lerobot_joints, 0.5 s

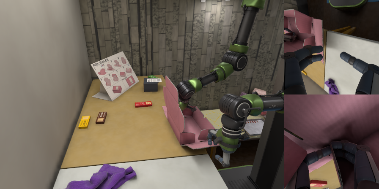R joints -18 6 74 -28 -97 -33, 502 -159 2, 28 1 -96, 54 83 16, 0, tips 0 -7 126, 12 6 128, -12 8 129. L joints 7 -4 101 -9 -91 -97, 462 213 96, 6 -50 -87, 3 87 -50, 39, tips 0 29 129, 12 -28 131, -12 -28 130. Torso joints 755. Base. Camera 809 766 643, -11 -90 -43, -99 14 -4
{"right_j1.pos": -17.7, "right_j2.pos": 5.8, "right_j3.pos": 74.0, "right_j4.pos": -28.0, "right_j5.pos": -97.2, "right_j6.pos": -32.6, "right_grip.pos": 0, "right_thumb_x.pos": 0.0, "right_thumb_y.pos": -7.2, "right_thumb_z.pos": 126.2, "right_index_x.pos": 11.5, "right_index_y.pos": 5.9, "right_index_z.pos": 127.7, "right_middle_x.pos": -11.5, "right_middle_y.pos": 7.8, "right_middle_z.pos": 129.1, "left_j1.pos": 7.5, "left_j2.pos": -4.1, "left_j3.pos": 101.2, "left_j4.pos": -9.4, "left_j5.pos": -91.2, "left_j6.pos": -97.2, "left_grip.pos": 31, "left_thumb_x.pos": 0.0, "left_thumb_y.pos": 28.5, "left_thumb_z.pos": 129.0, "left_index_x.pos": 11.5, "left_index_y.pos": -27.6, "left_index_z.pos": 130.7, "left_middle_x.pos": -11.5, "left_middle_y.pos": -28.1, "left_middle_z.pos": 130.3, "t1.pos": 755.2, "forward.pos": 0.0, "left.pos": 0.0, "turn_left.pos": 0.0}

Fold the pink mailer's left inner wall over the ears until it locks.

{"right_j1.pos": -17.7, "right_j2.pos": 6.1, "right_j3.pos": 72.3, "right_j4.pos": -27.9, "right_j5.pos": -96.1, "right_j6.pos": -31.9, "right_grip.pos": 0, "right_thumb_x.pos": 0.0, "right_thumb_y.pos": 1.6, "right_thumb_z.pos": 122.0, "right_index_x.pos": 11.5, "right_index_y.pos": -0.8, "right_index_z.pos": 126.5, "right_middle_x.pos": -11.5, "right_middle_y.pos": -2.1, "right_middle_z.pos": 124.4, "left_j1.pos": 16.0, "left_j2.pos": -1.4, "left_j3.pos": 87.0, "left_j4.pos": 1.3, "left_j5.pos": -81.0, "left_j6.pos": -105.3, "left_grip.pos": 32, "left_thumb_x.pos": 0.0, "left_thumb_y.pos": 29.2, "left_thumb_z.pos": 128.8, "left_index_x.pos": 11.5, "left_index_y.pos": -27.7, "left_index_z.pos": 130.8, "left_middle_x.pos": -11.5, "left_middle_y.pos": -28.2, "left_middle_z.pos": 130.2, "t1.pos": 754.6, "forward.pos": 0.0, "left.pos": 0.0, "turn_left.pos": 0.0}
